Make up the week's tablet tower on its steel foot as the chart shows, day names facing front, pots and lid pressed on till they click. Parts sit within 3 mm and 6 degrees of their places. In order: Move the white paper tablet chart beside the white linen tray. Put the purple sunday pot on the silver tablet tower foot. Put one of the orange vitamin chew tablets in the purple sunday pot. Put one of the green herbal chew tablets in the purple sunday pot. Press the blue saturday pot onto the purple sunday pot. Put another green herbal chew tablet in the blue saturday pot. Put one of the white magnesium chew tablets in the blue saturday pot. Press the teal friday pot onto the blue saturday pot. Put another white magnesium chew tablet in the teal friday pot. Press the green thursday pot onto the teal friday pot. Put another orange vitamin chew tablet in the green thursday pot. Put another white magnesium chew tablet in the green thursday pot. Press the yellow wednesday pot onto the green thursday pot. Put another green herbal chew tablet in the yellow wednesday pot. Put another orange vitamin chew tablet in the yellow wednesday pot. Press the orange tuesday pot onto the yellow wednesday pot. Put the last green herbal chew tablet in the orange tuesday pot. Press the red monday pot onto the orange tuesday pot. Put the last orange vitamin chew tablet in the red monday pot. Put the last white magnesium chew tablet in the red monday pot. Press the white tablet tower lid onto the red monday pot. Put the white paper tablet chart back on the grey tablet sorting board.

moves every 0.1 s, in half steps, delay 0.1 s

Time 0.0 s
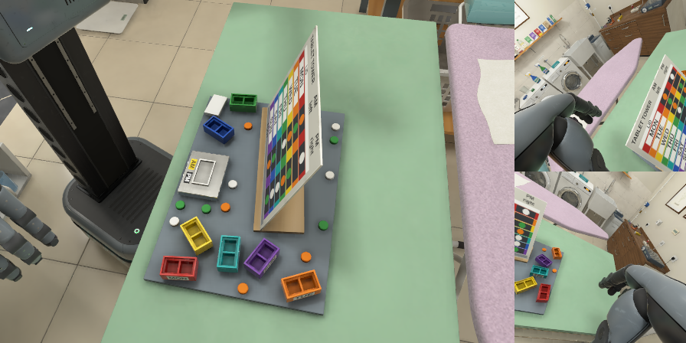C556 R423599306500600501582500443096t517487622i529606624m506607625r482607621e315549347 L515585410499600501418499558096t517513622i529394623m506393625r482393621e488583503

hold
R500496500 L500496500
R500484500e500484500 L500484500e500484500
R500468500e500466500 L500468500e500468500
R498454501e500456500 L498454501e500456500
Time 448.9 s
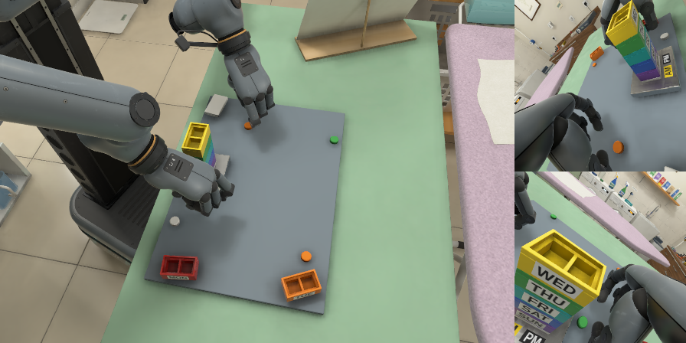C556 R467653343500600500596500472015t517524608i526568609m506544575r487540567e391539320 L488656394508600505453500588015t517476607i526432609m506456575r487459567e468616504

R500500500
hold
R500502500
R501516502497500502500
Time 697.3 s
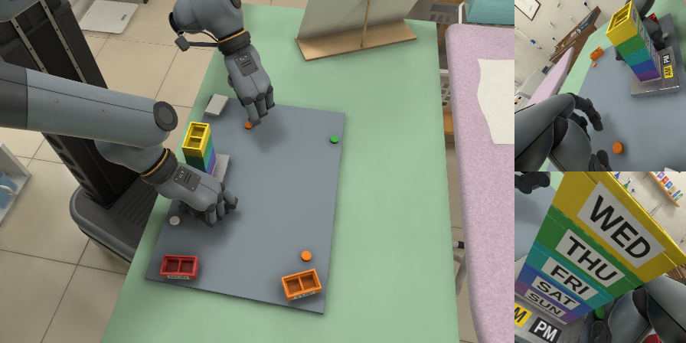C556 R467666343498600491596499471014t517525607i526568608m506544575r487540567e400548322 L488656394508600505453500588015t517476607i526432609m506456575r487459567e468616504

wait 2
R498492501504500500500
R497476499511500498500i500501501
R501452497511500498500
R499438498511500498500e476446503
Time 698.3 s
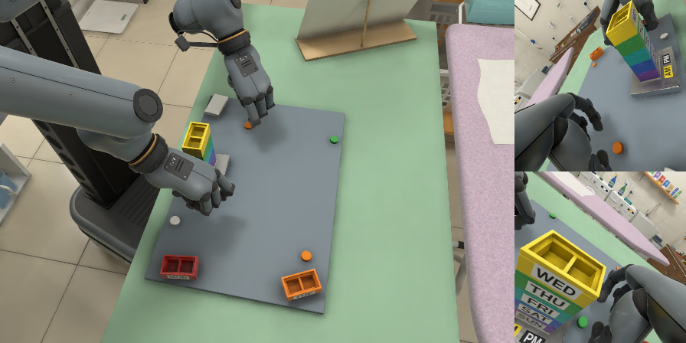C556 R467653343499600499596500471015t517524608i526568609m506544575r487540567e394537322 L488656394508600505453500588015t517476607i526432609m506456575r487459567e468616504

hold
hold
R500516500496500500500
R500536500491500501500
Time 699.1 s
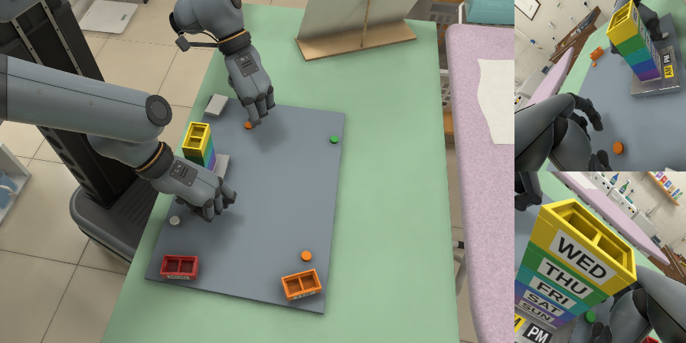C556 R467662342498600494596500471015t517524608i526568609m506544575r487540567e398544322 L488656394508600505453500588015t517476607i526432609m506456575r487459567e468616504

R500518500497500499500
R500512500
R498510501
hold
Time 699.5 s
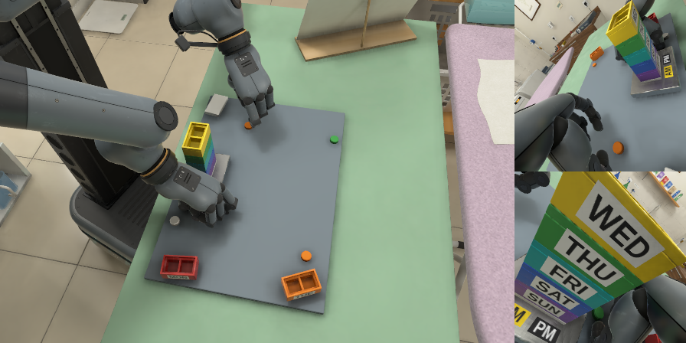C556 R467666342498600491596499471014t517525607i526568609m506544575r487540567e400548322 L488656394508600505453500588015t517476607i526432609m506456575r487459567e468616504

hold
R498494501505500501500
R497476499511500498500
R501452497512500497500
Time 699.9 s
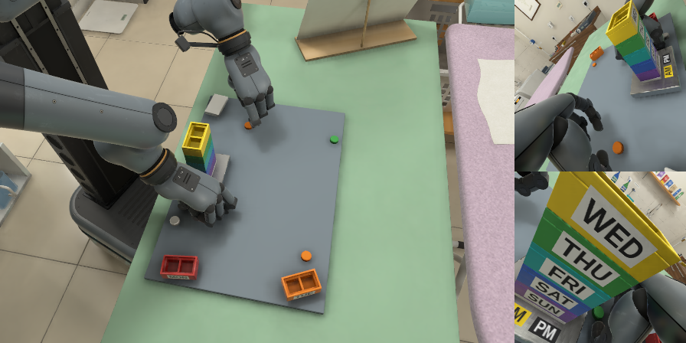C556 R467665343498600494596500471015t517525608i526568609m506544575r487540567e399548322 L488656394508600505453500588015t517476607i526432609m506456575r487459567e468616504

R499438498511500498500
R499444498506500499500e467466496
R500462500e474482495
R502482499
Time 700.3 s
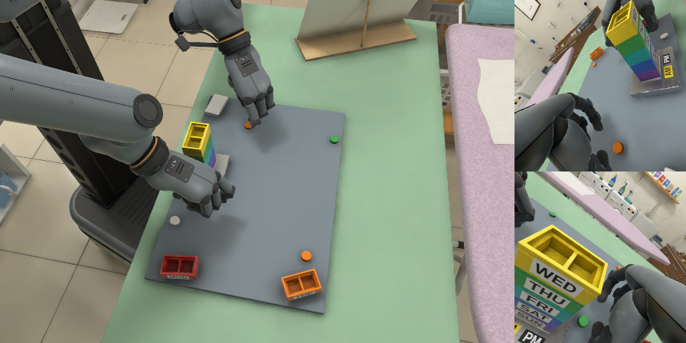C556 R467654342499600500596500471015t517524608i526568609m506544575r487540567e393540321 L488656394508600505453500588015t517476607i526432609m506456575r487459567e468616504

hold
R500500500
hold
R498502501
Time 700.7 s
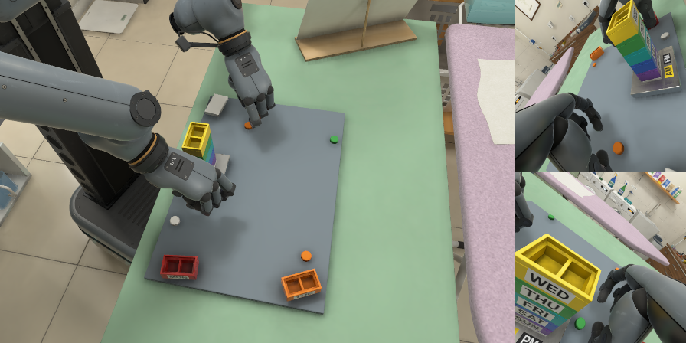C556 R467653342499600500596501471015t517524608i526568609m506544575r487540567e391539321 L489656394508600505453500588015t517476607i526432609m506456575r487459567e468616504

R499516503496500500500
R499534503492500502500
R499548503490500503500
R500552504489500502500
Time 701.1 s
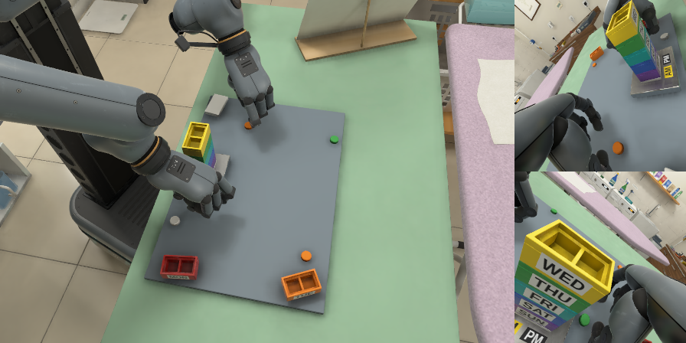C556 R467658343498600496596501471015t517524608i526568609m506544575r487540567e393541321 L488656394508600505453500588015t517476607i526432609m506456575r487459567e468616504

R499544503491500501500
R499530503
R500518500
R500514500
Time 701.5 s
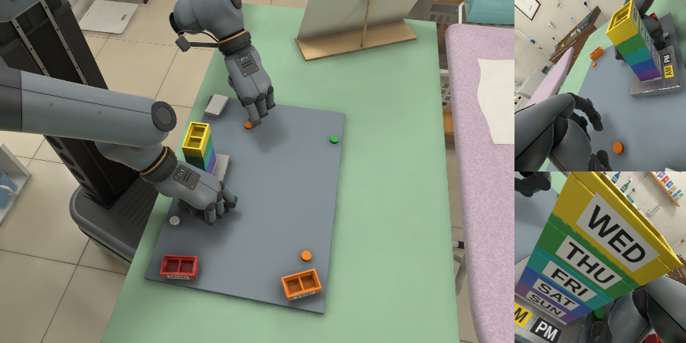C556 R467666343497600491596500471015t517524608i526568609m506544575r487540567e398549321 L488656394508600505453500588015t517476607i526432609m506456575r487459567e468616504

hold
hold
hold
R497492499504500500500
R498476497509500499500
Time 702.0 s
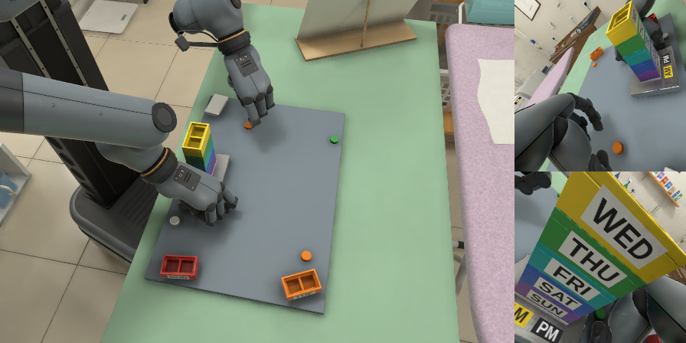C556 R467666343498600491596499471014t517525607i526568608m506544575r487540567e398550321 L488656394508600505453500588015t517476607i526432609m506456575r487459567e468616504

R501452497511500498500
R500438500511500498500
R498444501e481454504
R498462501e489466504
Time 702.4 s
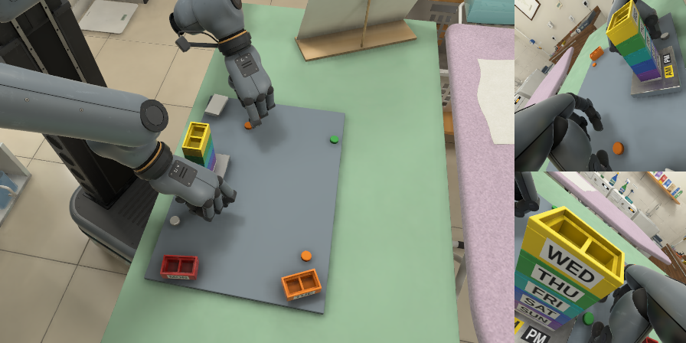C556 R467658343499600499596500471015t517524608i526568609m506544575r487540567e393543320 L488656394508600505453500588015t517476607i526432609m506456575r487459567e468616504

R501482502e498484504
hold
hold
hold
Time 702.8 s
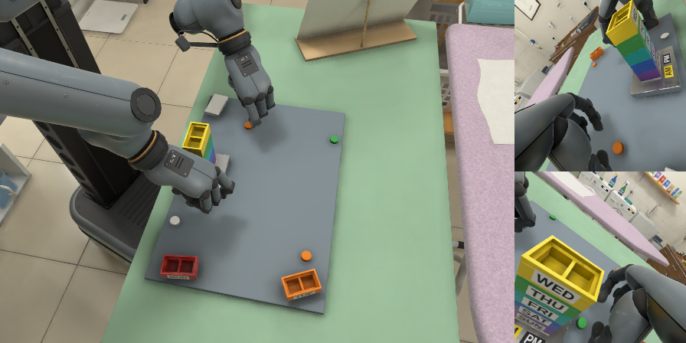C556 R467653343499600499596501471015t517524608i526568609m506544575r487540567e392538321 L488656394508600505453500588015t517476607i526432609m506456575r487459567e468616504

R500516500497500499500
R502534499494500501500
R500550500492500502500
R502554499489500502500
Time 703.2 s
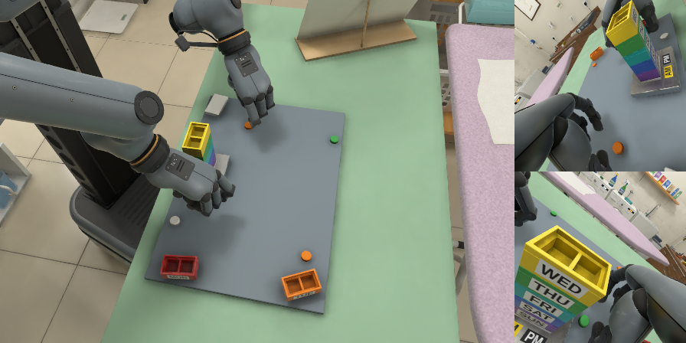C556 R467656343498600497596501471015t517524608i526568609m506544575r487540567e394541321 L488656394508600505453500588015t517476607i526432609m506456575r487459567e468616504

R500544500
R498528501496500500500
R498518501
R499514503
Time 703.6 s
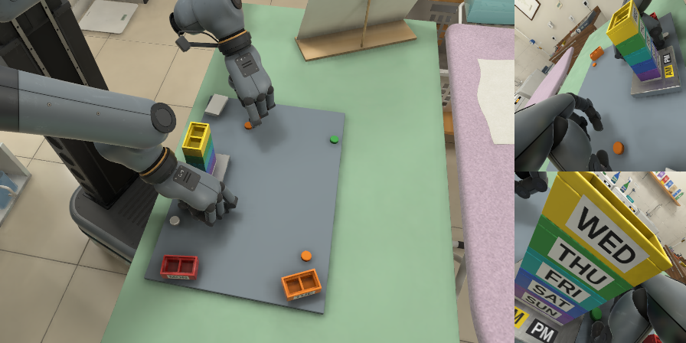C556 R467666342497600492596500471015t517524608i526568609m506544575r487540567e398549321 L489656394508600505453500588015t517476607i526432609m506456575r487459567e468616504

hold
hold
hold
R499494498504500500500
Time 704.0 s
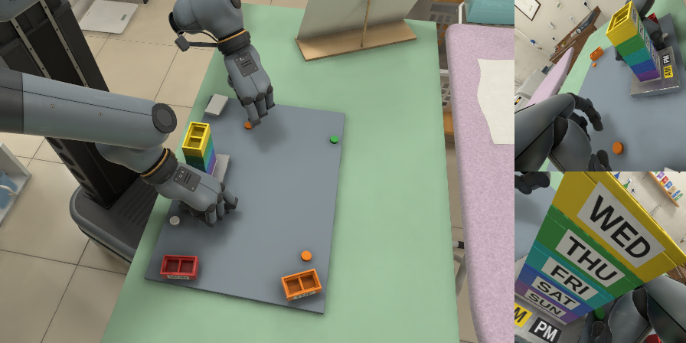C556 R467666343498600491596499471014t517525607i526568608m506544575r487540567e398550321 L488656394508600505453500588015t517476607i526432609m506456575r487459567e468616504

R499476498511500498500
R499452498512500497500
R497436499510500497500
R500444500506500499500e481454504
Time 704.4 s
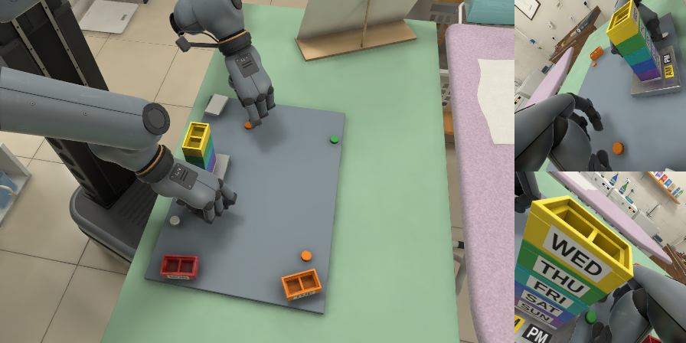C556 R467660343499600498596500471015t517524608i526568609m506544575r487540567e395545320 L489656394508600505453500588015t517476607i526432609m506456575r487459567e468616504

R500464500e491468505
R503482501e498482504
Re498492501
hold
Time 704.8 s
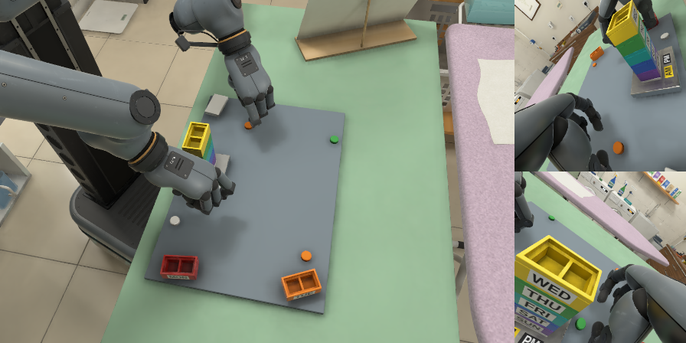C556 R467653343499600500596501471015t517524608i526568609m506544575r487540567e391538321 L488656394508600505453500588015t517476607i526432609m506456575r487459567e468616504

hold
R498516501496500500500
R498534501491500501500
R498550501489500502500
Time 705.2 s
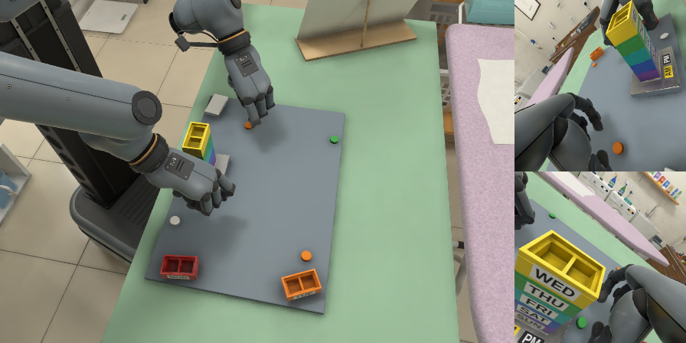C556 R467655343499600498596500471015t517524608i526568609m506544575r487540567e392539321 L488656394508600505453500588015t517476607i526432609m506456575r487459567e468616504

R499554503490500503500
R499544503492500502500
R499530503494500501500
R500520500
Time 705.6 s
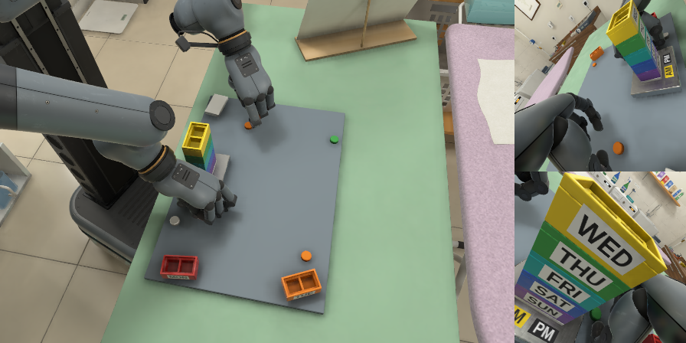C556 R467665343497600492596500471015t517524608i526568609m506544575r487540567e397547321 L489656394508600505453500588015t517476607i526432609m506456575r487459567e468616504

R500514500
R497510499
hold
hold
R497494499506500499500
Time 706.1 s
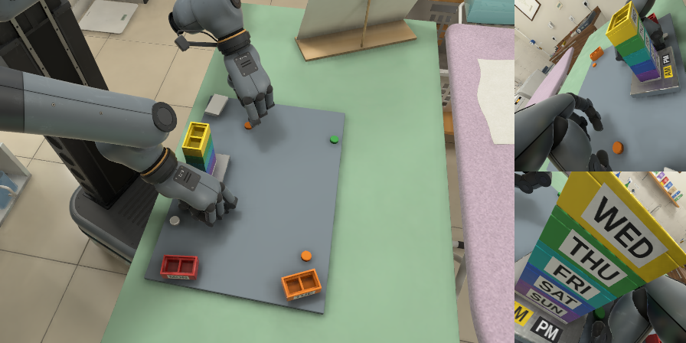C556 R467666343498600491596499471014t517525607i526568608m506544575r487540567e398550321 L488656394508600505453500588015t517476607i526432609m506456575r487459567e468616504

R496476498511500498500
R498452497512500497500e478458499
R499436498510500497500
R501444502506500499500
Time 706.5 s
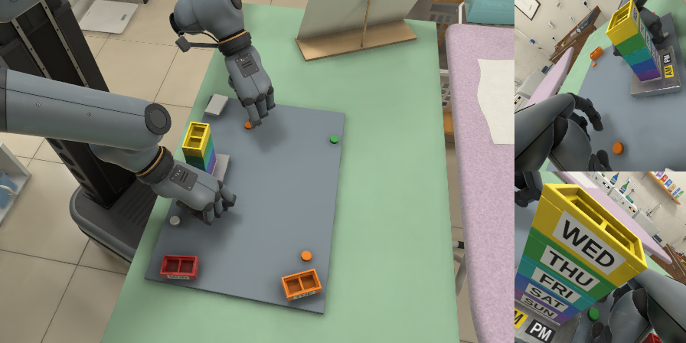C556 R467662342499600497596500471015t517524608i526568609m506544575r487540567e395545320 L488656394508600505453500588015t517476607i526432609m506456575r487459567e468616504

R501462502
R500482500
hold
hold
